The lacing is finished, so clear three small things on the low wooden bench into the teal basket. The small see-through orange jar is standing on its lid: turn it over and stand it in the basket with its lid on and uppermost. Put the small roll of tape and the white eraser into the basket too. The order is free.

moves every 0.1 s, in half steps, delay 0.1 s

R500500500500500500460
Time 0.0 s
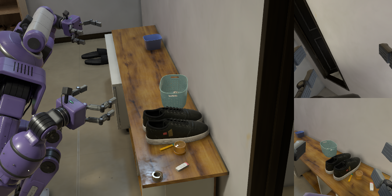C531 R448668538562507578575523438128e352725485 L422665695584507446555486583128e305713716

R508508501496502504460
R522522502487504509460
R536534504479508512500
R544542503472510515460
R548546505470512519460
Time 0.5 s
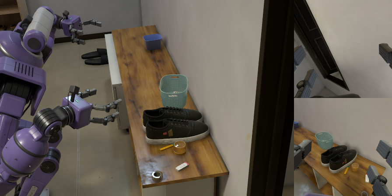C531 R455675538564523573570520432094e354717479 L422665695584507446555486583128e305713716

R549548508468512519460
R547548509468512519460
R545548511468512519466
R543550515468512519500
R540552519468512519500
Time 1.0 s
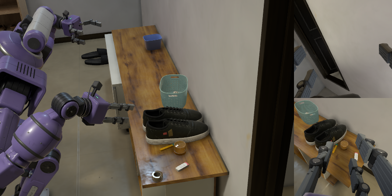C531 R468688541564554555560509421040e366695467 L422665695584507446555486583128e305713716

R540554519468512519500
R544558517470512519500
R551562516470510521500
R559566517468508521500
R564570517470506521500
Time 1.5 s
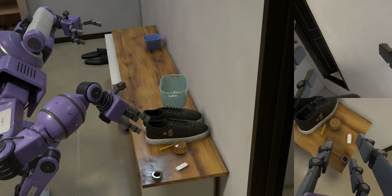C531 R481705546555578529552495415040e391667466 L422665694584507446555486583128e305713716

R568572518474506519500
R570574518476504517500
R570576518480500518500e613368607
R570576518482498516500e608408619
R572578518486498515500e603452620
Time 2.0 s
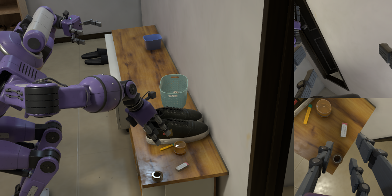C531 R500725551540591510552486416040e422632491 L422665695584507446555486583128e305713716

R570578520486498515500e594488613
R568580520486496515500e584528596
R555576516490496513500e565552568
R533566510493498509500e542558537
R516542504e522540517
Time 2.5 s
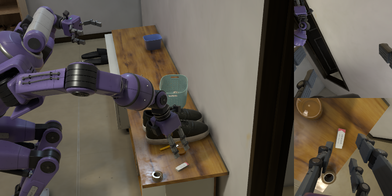C531 R516746555527596501557484419040e442640513 L422665695584507446555486583128e305713716

R506518501
hold
R500500500500500500500
hold
hold
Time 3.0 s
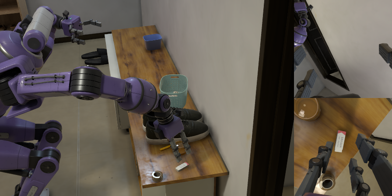C531 R517748555528596500557484419040e443641514 L422665695584507446555486583128e305713716

hold
R500496496
R503490488498500498500
R506482481496500496500
R509474475496502496500e491482493
R511468469496502496500e487480489
